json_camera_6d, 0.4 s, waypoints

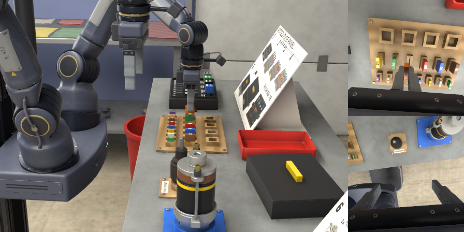R -85 -87 1072, -2 93 36, -7 36 -93, 110. L 50 -30 1517, -2 93 36, -2 36 -93, 8. Base. Camera 596, 2 -93 -36
{"right": {"position": [-0.085, -0.087, 1.072], "rotation": [0.997, 0.046, -0.059, -0.071, 0.357, -0.931], "gripper": 0.110}, "left": {"position": [0.050, -0.030, 1.517], "rotation": [1.000, 0.026, -0.012, -0.021, 0.358, -0.933], "gripper": 0.008}, "base": [0.000, 0.000, 0.000]}

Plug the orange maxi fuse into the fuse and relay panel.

{"right": {"position": [-0.085, -0.087, 1.072], "rotation": [0.997, 0.046, -0.058, -0.071, 0.357, -0.931], "gripper": 0.110}, "left": {"position": [0.055, -0.087, 1.587], "rotation": [1.000, 0.027, -0.011, -0.019, 0.359, -0.933], "gripper": 0.000}, "base": [0.000, 0.000, 0.000]}
